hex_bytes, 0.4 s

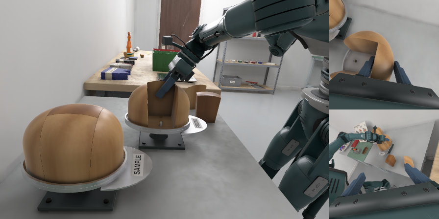R 325 -47 1010, -48 56 -67, -61 34 72, 110. L -2 185 675, -58 81 -3, -5 1 100, 53. Base. Camera 326, 2 34 94, 100 -7 0

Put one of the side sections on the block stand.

8008008008008008000007F87FF8127FE7E68009AB800800800
